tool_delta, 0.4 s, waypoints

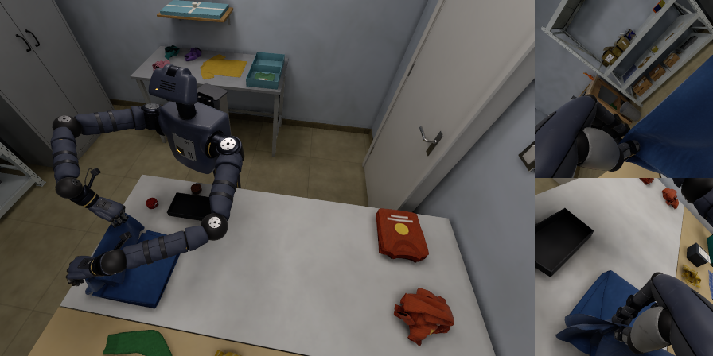R -582 891 503, -11 99 2, 98 11 -16, 2, tips 9 33 125, 21 47 125, 5 53 126, -13 47 121, -28 49 110. L -618 891 281, -38 92 -11, 92 36 -15, 0, tips 23 -39 124, 22 -58 128, 4 -51 125, -12 -48 122, -28 -49 109. Base. Camera 1908, 1 78 63, 100 -2 0

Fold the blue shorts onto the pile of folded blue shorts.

R500447480495500500498t510538482i497483491m500488494r501497498l500500500 L499443494498495501499t497467484i497526489m501510495r500500500l500500500 B500500500
